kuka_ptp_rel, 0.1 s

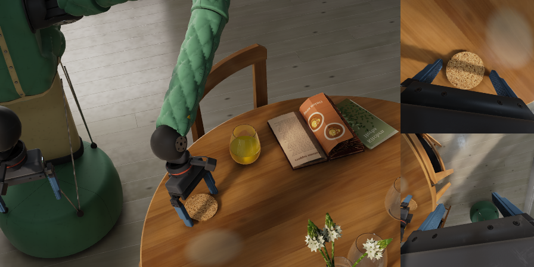R joints 100 12 -86 79 98 -97 69, 826 135 983, 0 0 -100, 0 -100 0, 110. L joints -51 124 30 106 81 -59 93, 776 510 765, 24 24 -94, 71 -71 0, 110. Torso joints 485. Camera 1668 397 1866, -72 11 -69, 23 97 -9

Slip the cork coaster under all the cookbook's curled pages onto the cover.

L: PTP_REL {A1 0.05, A2 -0.09, A3 -0.03, A4 0.04, A5 0.00, A6 0.01, A7 -0.04}
L: GRIP(70.0)
